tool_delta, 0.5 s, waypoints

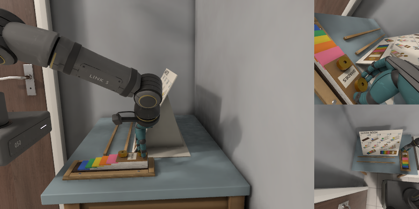R -49 266 634, 1 100 0, -16 1 99, 33, tips 12 17 104, 20 62 105, 6 62 106. Base. Camera 1101, -1 20 98, 100 3 0

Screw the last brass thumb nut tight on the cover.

R502502500499501389499t500500500i500500500m500501500 B500500500
